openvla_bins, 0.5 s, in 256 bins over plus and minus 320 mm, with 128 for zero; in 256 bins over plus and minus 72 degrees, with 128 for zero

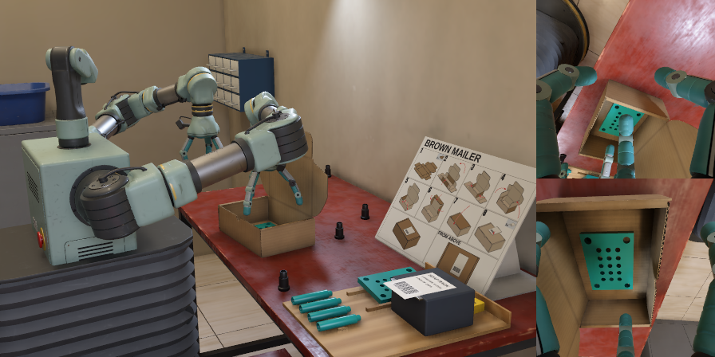R -6 60 1609, 3 96 26, -100 2 5, 142, tips 0 -86 144, 74 43 144, -74 43 145. L -181 -36 1805, 3 96 26, 10 -26 96, 67, tips 0 41 144, 36 -20 144, -36 -20 144. Base. Camera 604, -3 -96 -26

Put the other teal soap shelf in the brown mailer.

145 136 87 128 128 129 254 128 128 128 128 128 128 128 128 128 128 128 128 128 128 128 119 128 128 128 128 128 128 128 128 128 128 128 128
